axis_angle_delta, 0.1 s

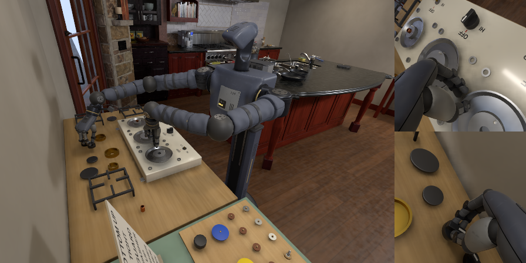R 684 -393 57, 0 -1 -100, 91 41 0, 7, tips 15 35 124, 23 58 125, 6 57 125, -9 41 57, -21 40 52. L 447 -153 77, 9 18 -98, 43 88 20, 10, tips 15 -33 124, 23 -58 125, 6 -59 126, -10 -42 57, -22 -41 51. Base. Camera 885 586 645, -60 -62 -50, -74 67 5

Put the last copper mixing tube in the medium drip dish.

right position: -5.4 -0.3 1.4; rotation: 0.03 0.02 1.00 7.0; gripper: 0.0; thumb: 0.2 1.5 -0.5; index: -0.1 -0.8 -0.3; middle: 0.0 -0.7 -0.3; ring: -0.1 0.1 -0.1; little: 0.0 0.0 0.0
left position: 1.5 1.8 1.8; rotation: -0.26 0.12 0.96 3.0; gripper: 2.8; thumb: 0.0 0.8 0.0; index: 0.0 -0.9 0.1; middle: 0.0 -1.0 0.0; ring: 0.0 0.2 0.4; little: 0.1 0.2 0.4
base: 0.0 0.0 0.0
